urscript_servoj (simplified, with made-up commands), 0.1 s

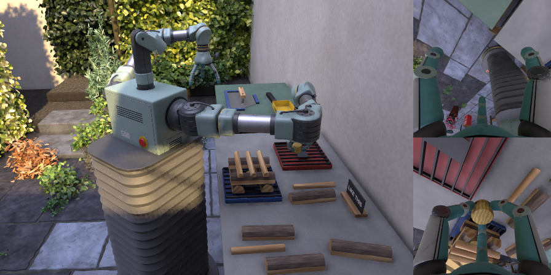R joints 99 74 -96 104 -124 113 -47, 425 -448 979, -1 0 -100, -76 -65 1, 33, tips 0 -24 146, 21 12 146, -22 13 146. L joints 119 25 -102 83 -103 116 -58, 522 131 1152, 0 0 -100, 26 -97 0, 142, tips 0 82 147, 71 -41 147, -71 -41 147. Torso joints 367. Base. Camera -686 -880 1624, 68 57 -46, 63 -78 -4
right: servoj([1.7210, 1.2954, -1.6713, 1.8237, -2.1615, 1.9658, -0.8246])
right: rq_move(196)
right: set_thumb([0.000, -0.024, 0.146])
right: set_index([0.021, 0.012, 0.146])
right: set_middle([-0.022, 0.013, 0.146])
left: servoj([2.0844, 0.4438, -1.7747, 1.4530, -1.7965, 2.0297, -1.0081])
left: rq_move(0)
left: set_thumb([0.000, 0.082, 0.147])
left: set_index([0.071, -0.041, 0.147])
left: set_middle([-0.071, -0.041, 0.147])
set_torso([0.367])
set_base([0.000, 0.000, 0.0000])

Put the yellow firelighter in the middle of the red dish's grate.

right: servoj([1.6097, 1.0839, -1.6602, 1.5486, -2.1315, 1.8298, -0.8033])
right: rq_move(222)
right: set_thumb([0.000, -0.015, 0.142])
right: set_index([0.011, 0.007, 0.141])
right: set_middle([-0.011, 0.006, 0.141])
left: servoj([2.0846, 0.4448, -1.7740, 1.4550, -1.7961, 2.0298, -1.0071])
set_base([0.000, 0.000, 0.0002])
